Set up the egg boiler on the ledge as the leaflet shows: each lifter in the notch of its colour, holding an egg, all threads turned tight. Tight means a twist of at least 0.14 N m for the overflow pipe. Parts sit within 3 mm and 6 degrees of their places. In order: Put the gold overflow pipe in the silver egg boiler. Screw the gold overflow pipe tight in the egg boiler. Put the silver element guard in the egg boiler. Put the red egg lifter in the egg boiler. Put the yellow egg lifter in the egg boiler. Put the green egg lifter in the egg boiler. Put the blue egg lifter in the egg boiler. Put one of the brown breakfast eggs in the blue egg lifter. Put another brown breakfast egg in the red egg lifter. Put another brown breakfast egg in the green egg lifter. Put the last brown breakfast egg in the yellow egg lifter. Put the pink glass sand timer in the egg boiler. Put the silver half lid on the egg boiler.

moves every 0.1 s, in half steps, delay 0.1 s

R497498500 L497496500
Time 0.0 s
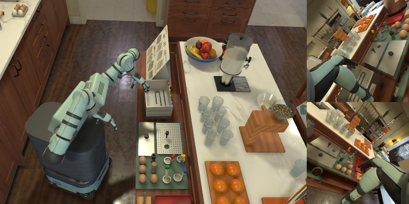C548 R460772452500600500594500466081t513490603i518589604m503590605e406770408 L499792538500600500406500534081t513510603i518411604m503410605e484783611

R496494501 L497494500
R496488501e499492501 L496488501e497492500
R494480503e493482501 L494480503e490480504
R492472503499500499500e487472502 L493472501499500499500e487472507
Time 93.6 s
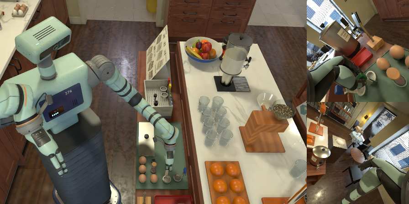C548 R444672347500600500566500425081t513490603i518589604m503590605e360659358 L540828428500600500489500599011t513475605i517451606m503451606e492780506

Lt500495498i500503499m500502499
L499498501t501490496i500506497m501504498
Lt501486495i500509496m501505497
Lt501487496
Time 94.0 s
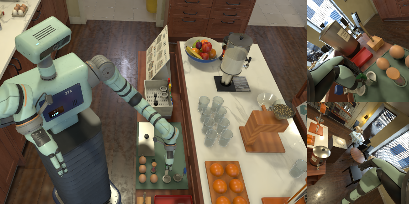C548 R444672347500600500566500425081t513490603i518589604m503590605e360659358 L540828428500600500489500599008t513473604i518452605m504452605e492780506

Lt501487496m500505498
hold
hold
L499472501
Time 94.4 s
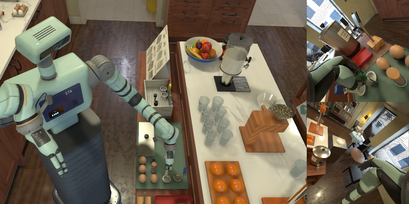C548 R444672347500600500566500425081t513490603i518589604m503590605e360659358 L540828428500600500489500599008t513473604i518452605m504452605e492780506

L499446507500502500500e509492511
L500432525500510500500
L500428545500518500500
L503442571500524500500
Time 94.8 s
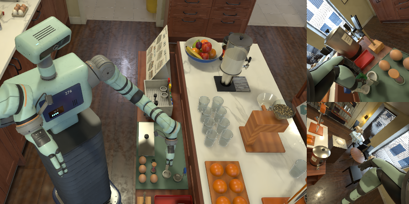C548 R444672347500600500566500425081t513490603i518589604m503590605e360659358 L540814434500600500496500600008t513473604i518452605m504452605e496776513

L504462590499532501500
L507472599499536501500e509466562
L505474600500536500500e506466557
L505476600501536501500e506464554
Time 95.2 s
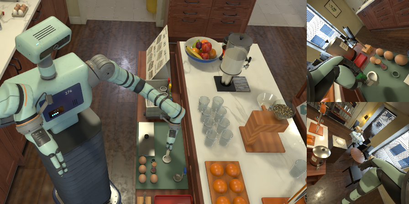C548 R444672347500600500566500425081t513490603i518589604m503590605e360659358 L542808454501600500521500598008t513473604i518452605m504452605e497769527

L505476600501536501500
L505476600501536501500
L505476600501536501500
L505476600501536501500
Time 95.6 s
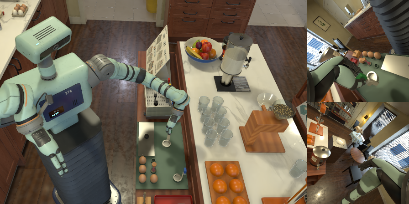C548 R444672347500600500566500425081t513490603i518589604m503590605e360659358 L543803476501600500547500589008t513473604i518452605m504452605e498759538

L505476600501536501500
L505476600500536500500
L504476599500536500500
L504476599501536501500
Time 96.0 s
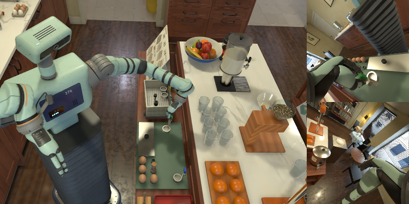C548 R444672347500600500566500425081t513490603i518589604m503590605e360659358 L545799498501600499569500573008t513473604i518452605m504452605e499750546

L505476600501536501500
L505476600501536501500e506460517
L502474600501536501500e506462514
L502476600503536500500e506458514
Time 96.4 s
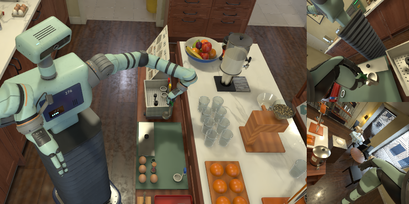C548 R444672347500600500566500425081t513490603i518589604m503590605e360659358 L546794520500600499586501551008t513473604i518452605m504452605e500741550

L505476600501536499500e510446513
L504478599500536500500e513442510
L504482599503536500500e513452504
L502500595503534500500e508478497
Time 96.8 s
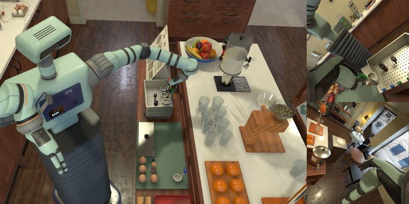C548 R444672347500600500566500425081t513490603i518589604m503590605e360659358 L547791542500600499597500526008t513473604i518452605m504452605e502730552

L504520585503530500500e511502489
L502544564501522499500e513534482
L500562540501514499500e508554474
L499558518503508500500
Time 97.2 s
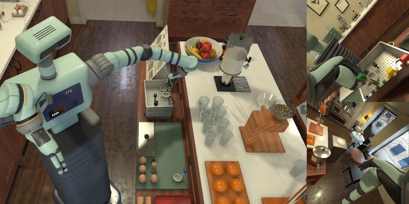C548 R444672348500600500566500425081t513490603i518589604m503590605e360659358 L548800556500600499600500510008t513473604i518452605m504452606e504735548

L497544506
L496524501
hold
hold
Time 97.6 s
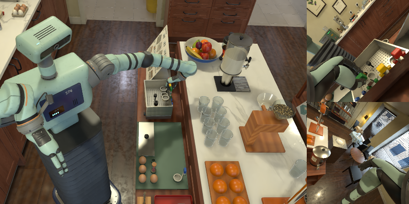C548 R444672347500600500566500425081t513490603i518589604m503590605e360659358 L548807557499600500600501508008t513473604i518452605m504452606e505740545

hold
hold
hold
L503508500497502503500t502487495m500506497
L507520499496504504500
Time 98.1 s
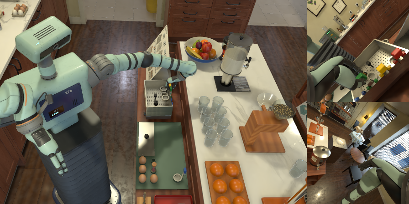C548 R444672348500600500566500425081t513490603i518589604m503590605e360659358 L548807557499600500600501508008t513473604i518452605m504452606e506742543

L504522499497504503500
L500518497
L497516500
L497514500
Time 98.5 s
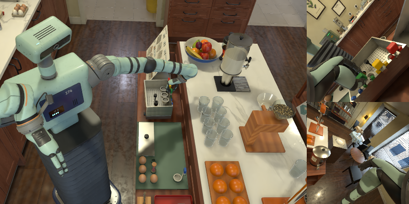C548 R444672347500600500566500425081t513490603i518589604m503590605e360659358 L550812557497600497600503506008t514473604i518452605m503452605e510745537

L497506500
hold
hold
L497498500
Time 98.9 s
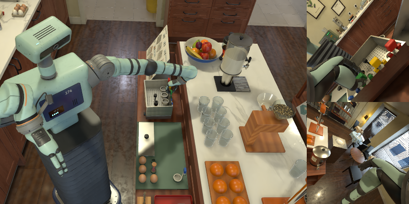C548 R444672347500600500566500425081t513490603i518589604m503590605e360659358 L549814557497600498600503506008t514473604i518452605m503452605e511745535

L497500500
hold
hold
hold
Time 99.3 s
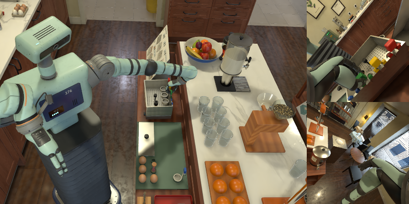C548 R444672347500600500566500425081t513490603i518589604m503590605e360659358 L549814557497600498600503506008t514473604i518452605m503452605e511746535

Lt501490497i499506498m500504498
Lt500497499i500502499m500501499
Lt500501500i500499500m500499500
Lt500501500i500499500m500499500
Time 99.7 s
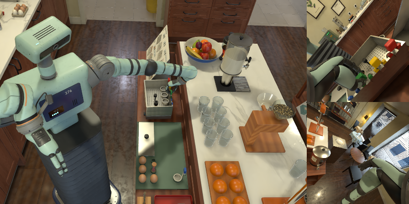C548 R444672347500600500566500425081t513490603i518589604m503590605e360659358 L549814557497600498600503506010t514474604i518451605m503451605e511746535

Lt500502500i500498500m500498500
Lt500502500i500498500m500498500
Lt500505500i500493500m500493500
Lm500493500
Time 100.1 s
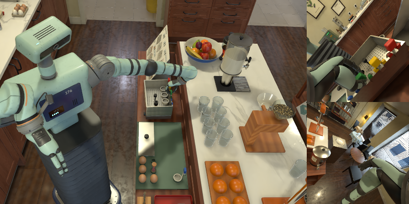C548 R444672347500600500566500425081t513490603i518589604m503590605e360659358 L550815557497600498600503506016t513477604i518448605m503448605e511746535

Lt500502500
Lt499500501
hold
hold
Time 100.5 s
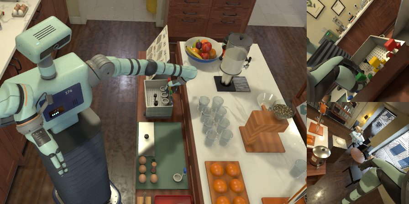C548 R444672347500600500566500425081t513490603i518589604m503590605e360659358 L550815557497600498600503506023t513479605i518443605m503443605e511746535

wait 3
L496496499
hold
L496496499
hold
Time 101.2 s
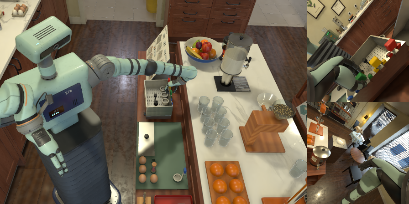C548 R444672347500600500566500425081t513490603i518589604m503590605e360659358 L549815557497600498600503506023t513478605i518443605m503443605e510746535

hold
L496470499
L494444497500498500500t500502500i499498500m501498500
L493428482500486500500
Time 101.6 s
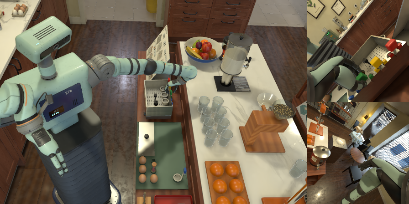C548 R444672347500600500566500425081t513490603i518589604m503590605e360659358 L549811557498600498600503506023t513478605i518443605m503443605e507743541

L494426458500472500500
L498452431499454501500i500499500m500499500
L503484411497438500500
L508498401497434500500
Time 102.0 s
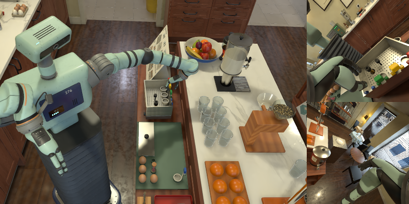C548 R443672348500600500566500425081t513490603i518589604m503590605e360659358 L549799545499600498595502532027t513480605i517441605m504441605e504736548

L509502400499432501500
L509504400499432501500
L509504400499432499500
L508502401499432499500
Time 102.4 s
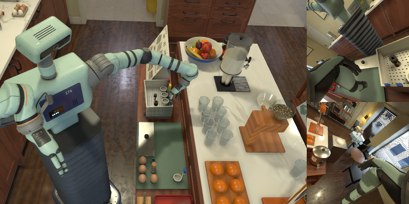C548 R444672347500600500566500425081t513490603i518589604m503590605e360659358 L552801523499600499567501574027t513480605i518441605m504441605e501738550

L508502401497432497500
L508502401497432497500
L510502401497432500500
L510504401497432500500
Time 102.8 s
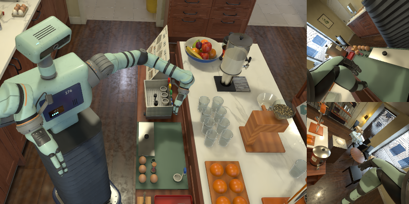C548 R444672347500600500566500425081t513490603i518589604m503590605e360659358 L554802502500600499522500598027t513480605i518441605m504441605e498742551

L509504400499432499500
L509504400500432497500
L509502400499434499500
L508500398499434499500e528514466
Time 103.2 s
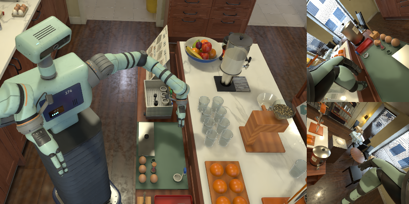C548 R444672348500600500566500425081t513490603i518589604m503590605e360659358 L557804480500600501471499596027t513480605i518441605m504441605e501742548

L508502398499434499500
L508502398497434497500
L509500400497432497500
L510500398499432496500
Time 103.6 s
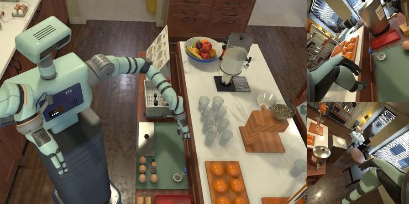C548 R444672347500600500566500425081t513490603i518589604m503590605e360659358 L559806461499600501434499575027t513480605i518441605m504441605e505750539

L510500398500432497500
L510500398499432499500
L509504400500434497500
L505524412500442497500
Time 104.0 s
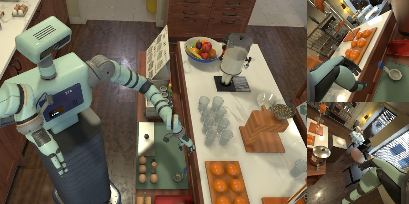C548 R444672347500600500566500425081t513490603i518589604m503590605e360659358 L563807436499600500403499526027t513480605i518441605m504441605e507769505

L504542431500454497500
L500548460501474499500
L497542486501490499500
L499524499
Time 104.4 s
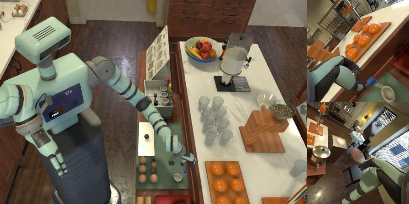C548 R444672347500600500566500425081t513490603i518589604m503590605e360659358 L564817424499600500400499498027t513480605i518441605m504441605e504772489

hold
hold
hold
hold
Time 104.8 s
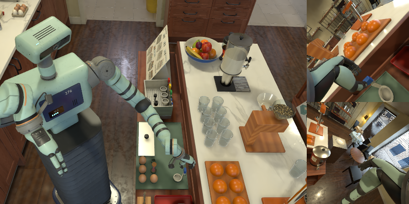C548 R444672347500600500566500425081t513490603i518589604m503590605e360659358 L564819424500600500400500498027t513480605i518441605m504441605e504772489

hold
hold
hold
hold
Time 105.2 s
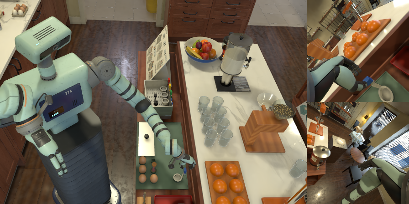C548 R444672347500600500566500425081t513490603i518589604m503590605e360659358 L564819423500600500400500498027t513480605i518441605m504441605e504772489

L500516503
L500534503
L499538501
L499532501
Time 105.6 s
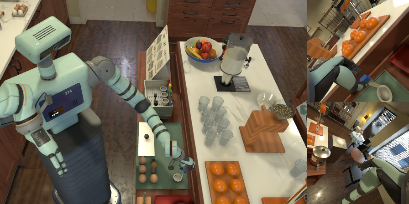C548 R444672347500600500566500425081t513490603i518589604m503590605e360659358 L564825424500600500400500498027t513480605i518441605m504441605e503772488

L499516501
hold
L497498500
Lt500496500i500502500m500503500
Lt500494500i500505500m500505500
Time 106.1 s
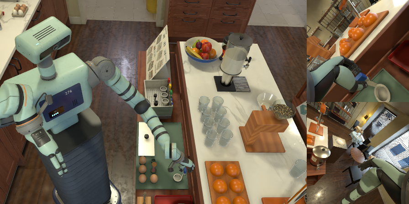C548 R444672347500600500566500425081t513490603i518589604m503590605e360659358 L564828424500600500400500498026t513480605i518441605m504441605e503773487

L499496501t500494500m500505500
Lt500495500i500505500m500505500
Lt500495500i500505500m500505500
Lt500495500i500505500m500505500
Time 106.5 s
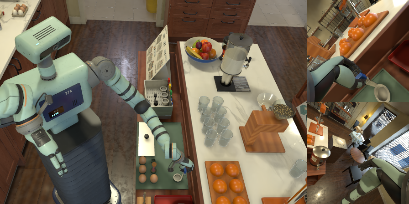C548 R444672347500600500566500425081t513490603i518589604m503590605e360659358 L564828424500600500400500498013t513473605i518447605m504447605e503773487

Li500505500m500505500
Lt500496498i500502499m500501499
Lt501491496i500504498m500501498
Lt501485495i500506497m500503498
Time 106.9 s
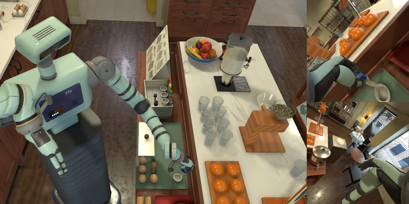C548 R444672347500600500566500425081t513490603i518589604m503590605e360659358 L564828424500600500400500498010t513472604i518449605m504449605e503773487

Li500507497
Lt501488496
Lm500505498
Li499508498
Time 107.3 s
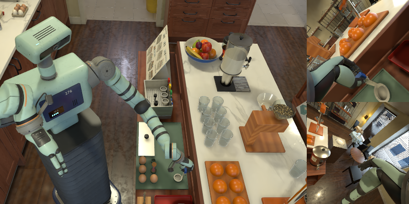C548 R444672347500600500566500425081t513490603i518589604m503590605e360659358 L564828424500600500400500498008t513470604i518449605m504449605e503773487

hold
L499492501
L499472501
L499446504
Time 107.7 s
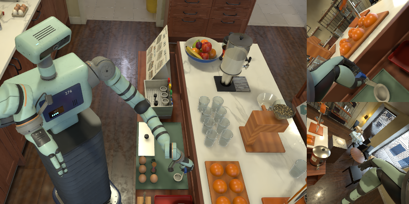C548 R444672347500600500566500425081t513490603i518589604m503590605e360659358 L564825424500600500400500498008t513470604i518449605m503449605e503772488

L497424514
L495414528e507496530
L492418548e505498544
L491430567500498500500e498500554
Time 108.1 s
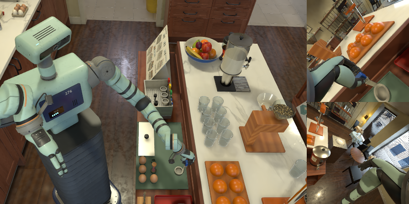C548 R444672347500600500566500425081t513490603i518589604m503590605e360659358 L564811428500600500400500498008t513470604i518450605m503449605e504772492

L488448584e491502567
L488462598e485500578
L488472603501498501500e480498584
L487476605e478492585
